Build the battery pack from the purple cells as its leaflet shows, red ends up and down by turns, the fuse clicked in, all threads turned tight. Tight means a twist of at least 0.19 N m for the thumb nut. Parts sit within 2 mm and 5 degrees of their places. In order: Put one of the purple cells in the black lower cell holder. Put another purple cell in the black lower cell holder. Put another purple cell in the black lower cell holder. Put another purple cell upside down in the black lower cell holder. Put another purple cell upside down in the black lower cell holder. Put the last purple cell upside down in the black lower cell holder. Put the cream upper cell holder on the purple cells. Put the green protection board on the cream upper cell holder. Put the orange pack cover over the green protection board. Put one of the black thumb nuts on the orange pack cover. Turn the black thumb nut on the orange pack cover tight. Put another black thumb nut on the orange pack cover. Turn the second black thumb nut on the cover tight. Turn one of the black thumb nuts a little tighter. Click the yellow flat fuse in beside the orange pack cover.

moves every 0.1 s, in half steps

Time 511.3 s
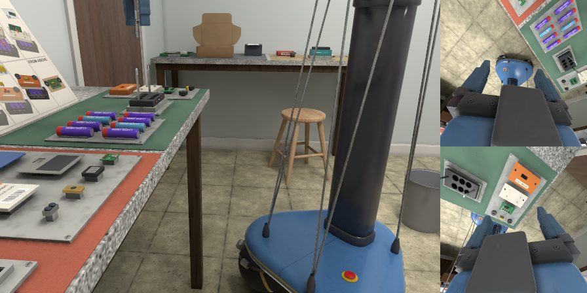C520 R441500503500600500442500581094e516460521 L489481387500600500442500581094e559446418

hold
B501501497
B505503491
L500500500 B509507482
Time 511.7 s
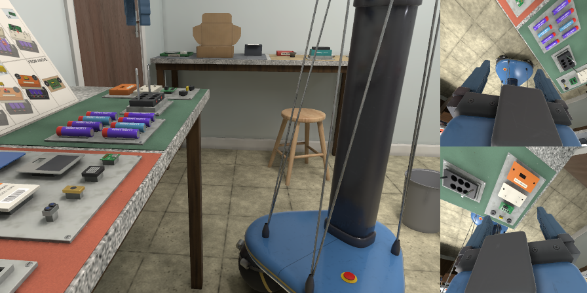C520 R441500505500600500443500582094e516460521 L487480388500600500443500582094e558446418

B514510472
B518513463
B522515456
B526518449
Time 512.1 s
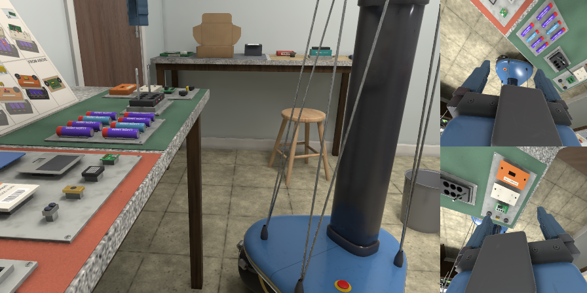C520 R439500514500600500454500589094e516460521 L470481392500600500454500589094e546446414

B529519444
B531521440
B532522436
B534522433
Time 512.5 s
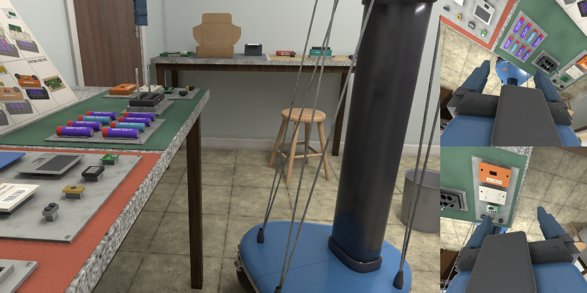C520 R438500528500600500472500596094e516460520 L446481402500600500472500596094e525446409

B534522433
B534522434
B532521436
B531520440
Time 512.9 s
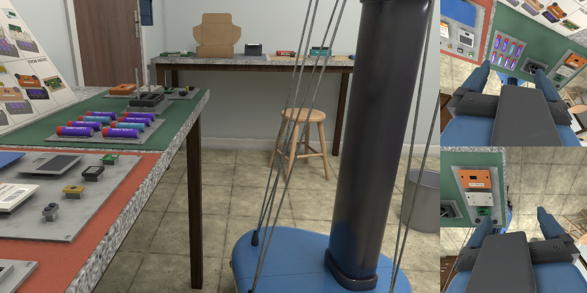C520 R440500543500600500491500600094e515460520 L423481418500600500491500600094e502446409

B528519444
B525517449
B521515456
B518513465
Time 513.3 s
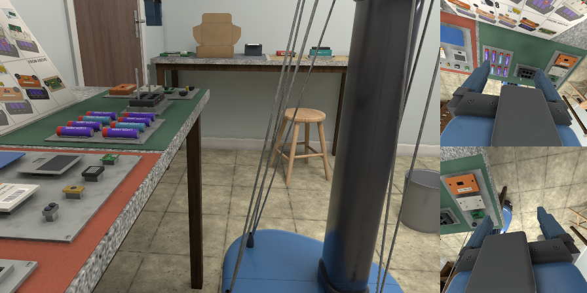C520 R444500554500600500506500600094e514460520 L408481433500600500506500600094e484446413

B513510473
B509506482
B504503492
hold
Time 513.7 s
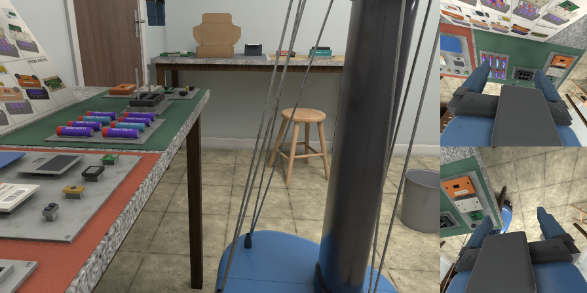C520 R445500557500600500511500599094e514460520 L404481438500600500511500599094e477446415

hold
hold
hold
hold
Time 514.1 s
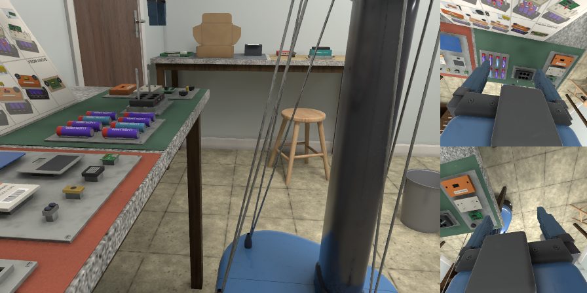C520 R446500557500600500511500599094e514460520 L405480438500600500511500599094e478446415

R502504480 L508510492502500506500
R509508458 L520520484504500514500
R517512438 L537528477
R522512424 L549532469
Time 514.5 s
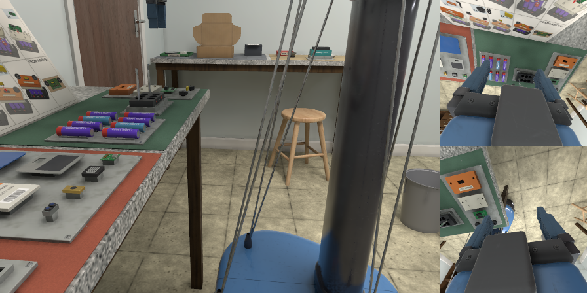C520 R448502546500600500511500599094e518462516 L410486434494600502511499599094e485452412

R522516412 L557542463500498498500
R520520406500498500500 L561548461498498494500
R520522404 L563550461498500492500
R520522404 L565550459498500492500
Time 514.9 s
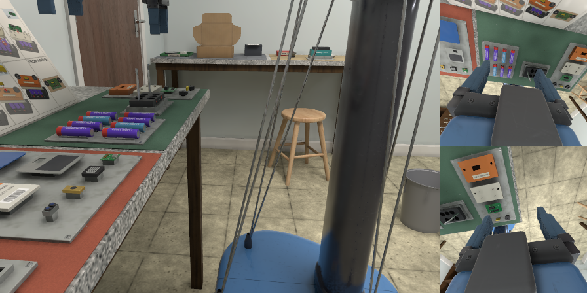C520 R452507525500600501510499600094e527465508 L424496425498600501510499600094e498459406

R522520404 L565552459498500494500
R524520402 L565550459
R524520402 L565550459
R522520404 L563548461
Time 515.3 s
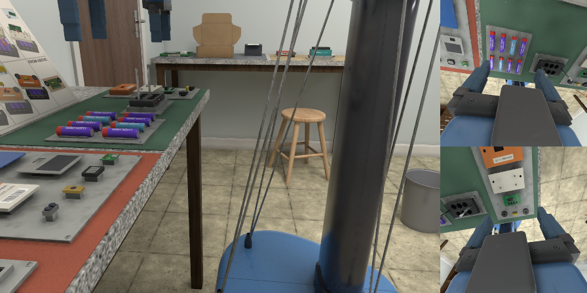C520 R457511504500600501510499600094e535466504 L438508416500600500510500600094e513464401

R520518410 L557544463500498498500
R518516420498498500500 L549538469
R513514436 L539532477
R509512452 L528522483
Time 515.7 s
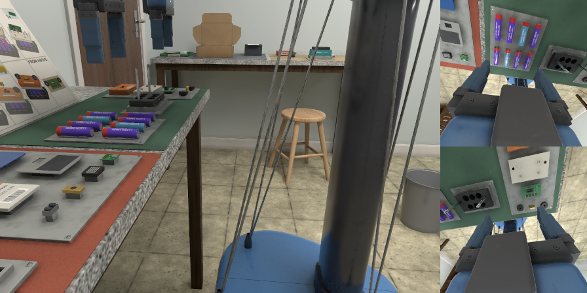C520 R461514489500600501509499600094e539466503 L448515410500600501509499600094e526466398

R505506474 L514512490
hold
hold
hold
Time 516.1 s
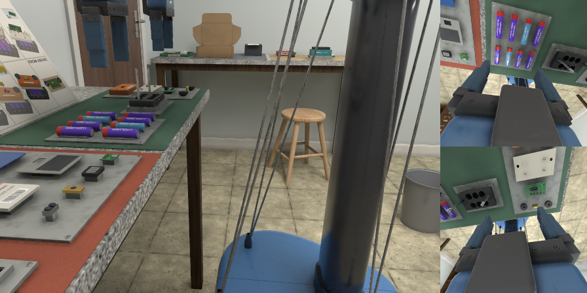C520 R461515486500600500509500600094e539466503 L449516409500600500509500600094e528467398

R498500494500466500495 L506508506500500500492
R496500484500430500481 L514518516500500500470
R493500470500418500500 L523536529
R489502458500418500461 L531550541500500500460
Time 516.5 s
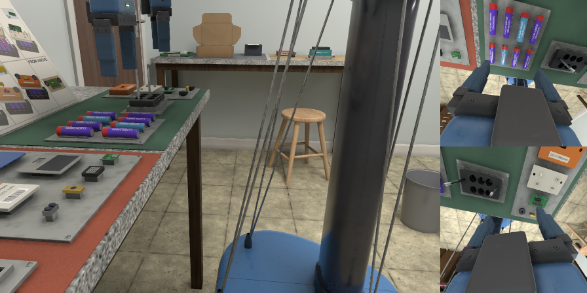C520 R460515481500600500460500592083e537466502 L453523414501600500509500600091e530467397

R485502448500420500500 L535558547500500500460
R483502442500420500465 L533560547500500500460
R483502444498420500500 L527560537500500500460
R487502454498420500489 L519556526
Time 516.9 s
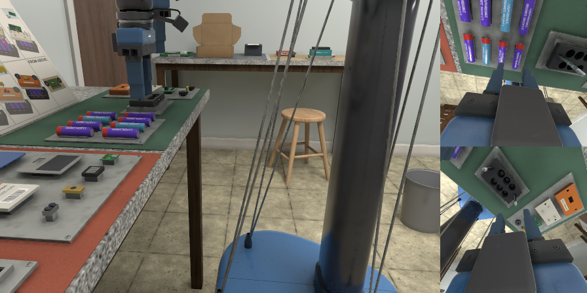C520 R456516469500600500414500551036e531466499 L460536423501600499509501600033e534467396

R491500468500418500500 L512544514
R494500480500424500500 L504530504
R498498490500454500500 L500514500
R500500498
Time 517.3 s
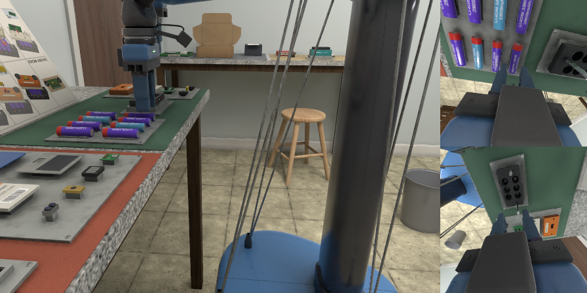C520 R455516465500600500400500510036e528465497 L461542424501600500509500600029e534467397

L500500500
hold
hold
hold
L500502500
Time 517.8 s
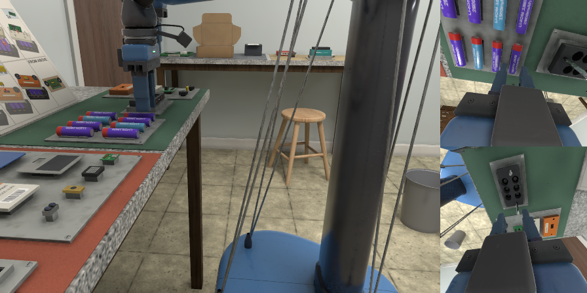C520 R455516465500600500400500510036e528465497 L461542424501600500509500600029e534467397

L500506500500502502500
L502510500
L502510500
L500510500
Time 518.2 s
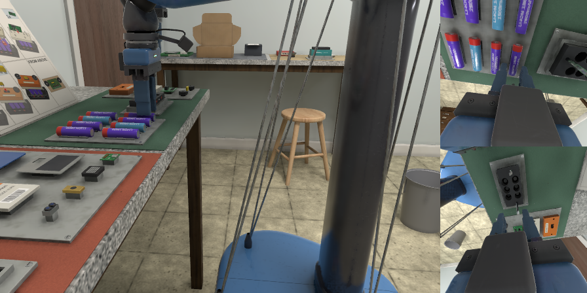C520 R455516465500600500400500510036e528465497 L461544424500600500510500600029e534467396

L500510500
L500510500
L500510500
L500510500
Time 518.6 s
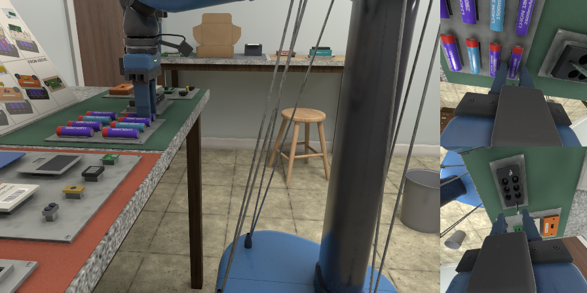C520 R455516465500600500401500510036e528465497 L461546424500600500510500600029e533467397

L500508500
L500504500
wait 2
L500500500500500500484
hold
L500498500
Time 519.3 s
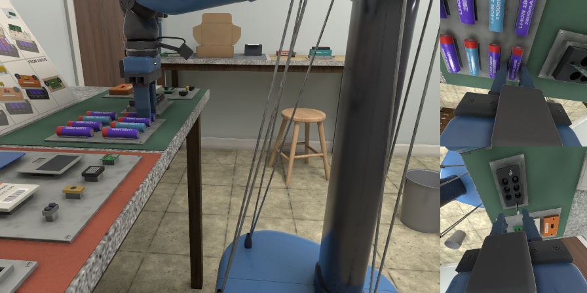C520 R455516465500600500401500510036e528465497 L461547424500600500510500600029e533467397

hold
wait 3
L500500500500500500495
hold
hold
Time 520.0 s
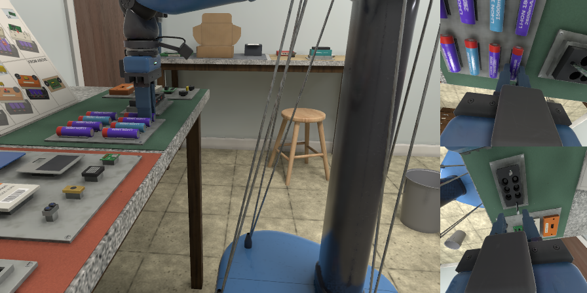C520 R455516465500600500401500510036e528465497 L461547424500600500510500600017e533467397

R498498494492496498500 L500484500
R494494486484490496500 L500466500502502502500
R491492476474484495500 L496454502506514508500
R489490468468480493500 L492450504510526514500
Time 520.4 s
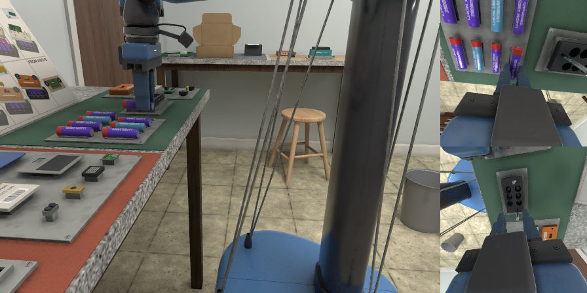C520 R454515461504599486400504500036e527465497 L460539424495600503517498598017e536467396

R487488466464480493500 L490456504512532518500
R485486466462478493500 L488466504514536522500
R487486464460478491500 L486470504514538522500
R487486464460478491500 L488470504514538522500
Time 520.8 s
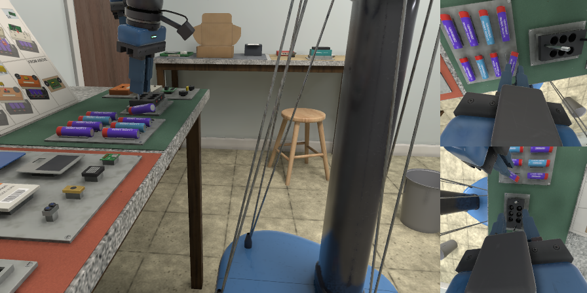C520 R451512453515590459402508482036e520463497 L457531425482597516544493589012e543466394

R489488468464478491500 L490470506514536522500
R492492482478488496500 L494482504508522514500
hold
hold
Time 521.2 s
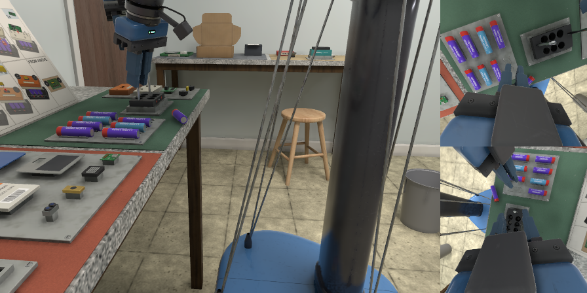C520 R449511450521583449404507473036e515462497 L456528425477594524557493582012e547465393

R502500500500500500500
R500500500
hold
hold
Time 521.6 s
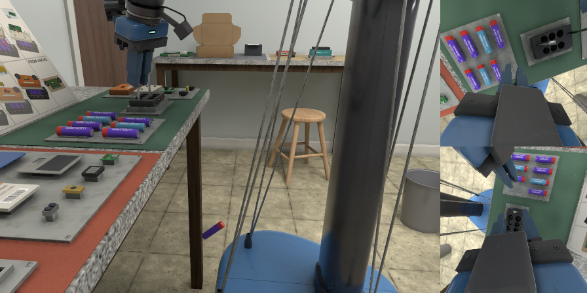C520 R449511450521583449404507473036e515462497 L456528426477594524557493582012e547465393

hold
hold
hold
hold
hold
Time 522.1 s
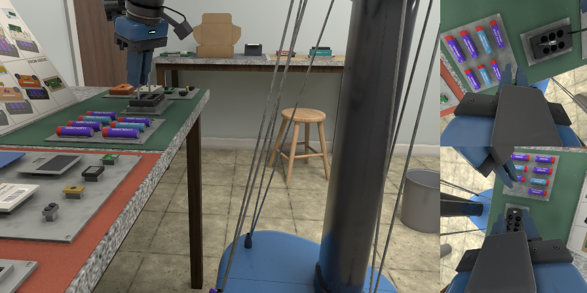C520 R449511450521583449404507473036e515462497 L456528426477594524557493582012e547465393

L512498494498496496504
L526498491496492492513
L546498485492486488500
L565498477490480482524
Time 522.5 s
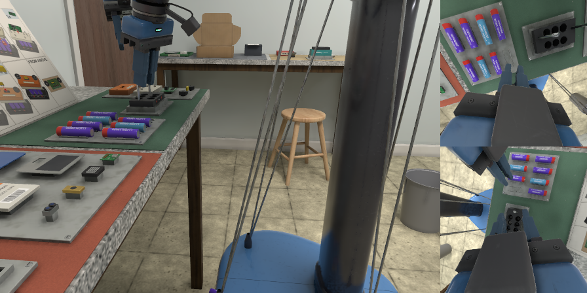C520 R449511450521583449404507473036e515462497 L462528423481596519551493586016e550465392

L577494472488474478500
L587494470487470474517
L591496468485470474500
L591496468485470474509
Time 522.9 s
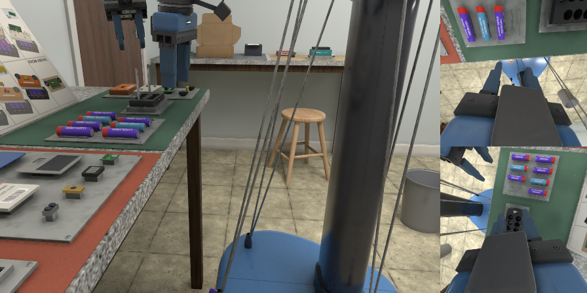C520 R449511450521583449404507473036e515462497 L480527417496600507530494595048e559463389

L583494472489472476500
L570494478490478478503
L552496483492484484500
L534498489494490488500
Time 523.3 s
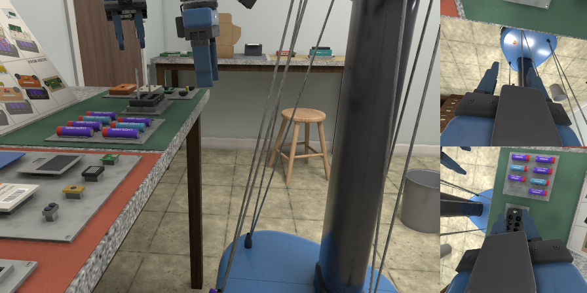C520 R449511450521583449404507473036e515462497 L496526411511599500512499599060e565460386

L516500496496494494500
L504500500
hold
hold
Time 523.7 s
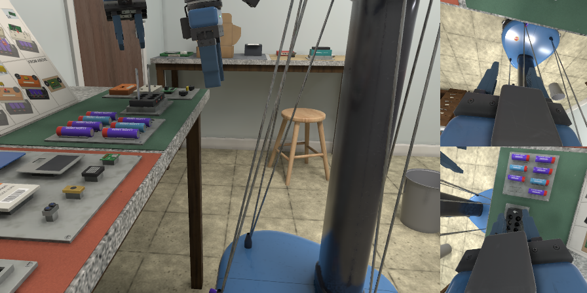C520 R449511450521583449404507473036e515462497 L498526411514599498510500600060e565460386

R516500514504502500500 L500500500
R533502531508504502500 L500502500500500500497
R547504545512508504500 L500502500500500502500
R555504553514510502500
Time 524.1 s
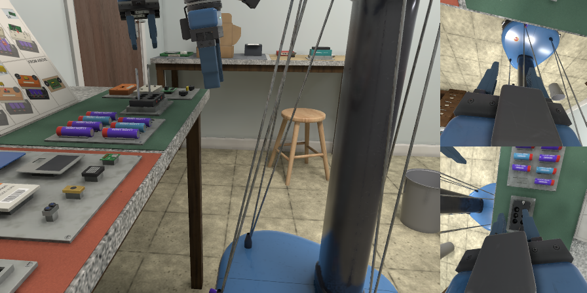C520 R457512457517587454403507478036e523464500 L498526411513599498510500600057e565460386

R565506561518510502500 L502502498502500504500
R571508568520510504500 L502506498502500504491
R574508572520510504500 L502506498500500506500
R574506572520510504500 L502506498500500506493
